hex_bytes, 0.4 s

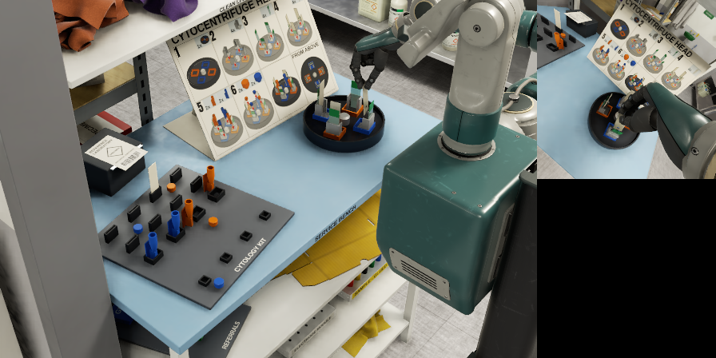R 213 954 1483, -11 99 -13, -89 -4 46, 0, tips 15 41 125, 24 54 126, 7 53 125, -10 42 58, -22 42 52. Base. Camera 1113, 0 64 77, 100 0 0

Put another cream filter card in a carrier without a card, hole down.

80D7A28328068057E5FFF800800800800800800800800800800800800800800800800800800
